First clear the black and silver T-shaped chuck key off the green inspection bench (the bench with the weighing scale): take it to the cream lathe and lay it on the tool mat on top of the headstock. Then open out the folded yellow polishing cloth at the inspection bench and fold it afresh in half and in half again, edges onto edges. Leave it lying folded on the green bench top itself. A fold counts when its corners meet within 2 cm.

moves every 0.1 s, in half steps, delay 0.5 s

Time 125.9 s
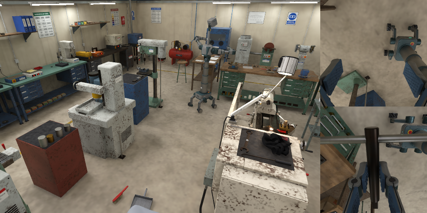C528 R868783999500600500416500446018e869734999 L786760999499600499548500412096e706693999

B486478484
B489483488
B493489491
B496494495
hold
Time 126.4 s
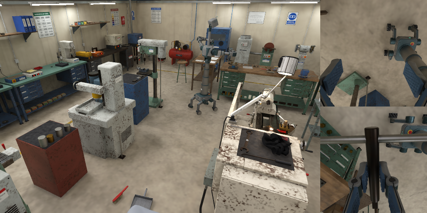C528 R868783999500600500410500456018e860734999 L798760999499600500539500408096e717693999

B498497500
B496495500
B494491499
B492488498
B489485498
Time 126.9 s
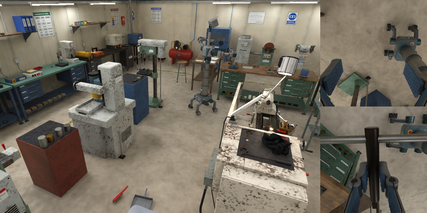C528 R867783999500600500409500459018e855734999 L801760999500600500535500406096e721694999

B486482498
B484480497
B482478497
B480476496
B478473496
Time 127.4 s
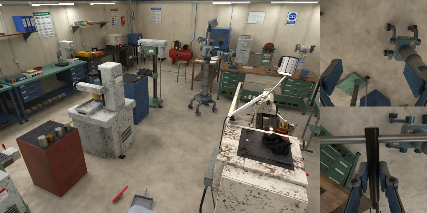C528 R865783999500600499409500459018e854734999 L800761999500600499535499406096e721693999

B477470496
B475467495
B472465495
B470462494
B469460494
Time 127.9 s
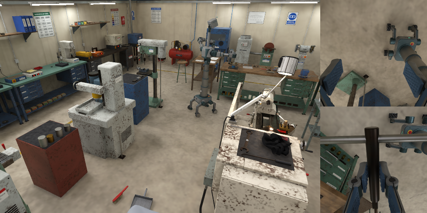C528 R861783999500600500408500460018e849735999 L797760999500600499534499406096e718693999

B467458494
B465456494
B464454493
B463452493
B461450492
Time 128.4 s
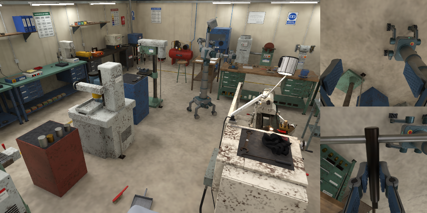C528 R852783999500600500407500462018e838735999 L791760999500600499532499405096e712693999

B459449492
B458448492
B458446492
B457444492
B456443492
